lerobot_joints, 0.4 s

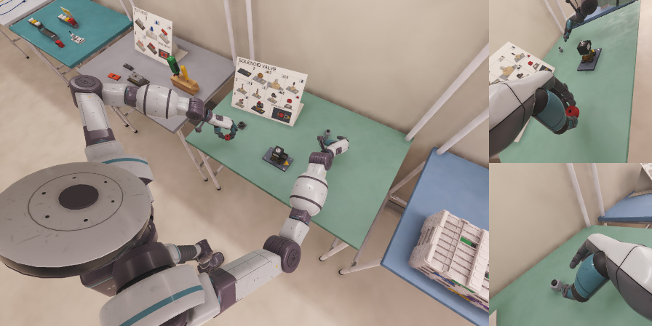R joints 64 3 -45 59 7 -36 97, 976 142 927, 40 71 -58, 87 -49 0, 28, tips 21 25 153, 22 91 155, 9 54 93. L joints 81 95 -90 122 69 -31 14, 502 460 941, 0 -1 -100, -93 36 0, 23, tips 21 -38 153, 33 -81 154, 9 -82 155. Torso joints 526. Base. Camera 298 -295 1996, 17 46 -87, 87 -49 -9
{"right_j1.pos": 63.7, "right_j2.pos": 2.8, "right_j3.pos": -44.8, "right_j4.pos": 58.9, "right_j5.pos": 6.7, "right_j6.pos": -36.2, "right_j7.pos": 96.6, "right_grip.pos": 23, "right_thumb_x.pos": 20.9, "right_thumb_y.pos": 24.6, "right_thumb_z.pos": 152.9, "right_index_x.pos": 22.0, "right_index_y.pos": 90.8, "right_index_z.pos": 154.7, "right_middle_x.pos": 8.9, "right_middle_y.pos": 54.3, "right_middle_z.pos": 92.7, "left_j1.pos": 81.0, "left_j2.pos": 95.0, "left_j3.pos": -90.3, "left_j4.pos": 121.9, "left_j5.pos": 69.0, "left_j6.pos": -31.1, "left_j7.pos": 14.3, "left_grip.pos": 19, "left_thumb_x.pos": 21.2, "left_thumb_y.pos": -38.0, "left_thumb_z.pos": 152.7, "left_index_x.pos": 33.4, "left_index_y.pos": -80.9, "left_index_z.pos": 154.1, "left_middle_x.pos": 9.2, "left_middle_y.pos": -81.8, "left_middle_z.pos": 154.5, "t1.pos": 525.7, "forward.pos": 0.0, "left.pos": 0.0, "turn_left.pos": 0.0}

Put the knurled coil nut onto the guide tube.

{"right_j1.pos": 63.7, "right_j2.pos": 2.8, "right_j3.pos": -44.8, "right_j4.pos": 58.8, "right_j5.pos": 6.7, "right_j6.pos": -36.1, "right_j7.pos": 96.6, "right_grip.pos": 23, "right_thumb_x.pos": 21.0, "right_thumb_y.pos": 24.4, "right_thumb_z.pos": 152.9, "right_index_x.pos": 21.4, "right_index_y.pos": 90.7, "right_index_z.pos": 154.6, "right_middle_x.pos": 8.9, "right_middle_y.pos": 54.3, "right_middle_z.pos": 92.8, "left_j1.pos": 83.2, "left_j2.pos": 84.7, "left_j3.pos": -86.6, "left_j4.pos": 127.2, "left_j5.pos": 44.6, "left_j6.pos": -50.4, "left_j7.pos": 56.8, "left_grip.pos": 7, "left_thumb_x.pos": 22.3, "left_thumb_y.pos": -50.3, "left_thumb_z.pos": 149.7, "left_index_x.pos": 32.7, "left_index_y.pos": -75.6, "left_index_z.pos": 152.6, "left_middle_x.pos": 9.0, "left_middle_y.pos": -74.7, "left_middle_z.pos": 152.1, "t1.pos": 525.7, "forward.pos": -0.1, "left.pos": 0.0, "turn_left.pos": 0.0}
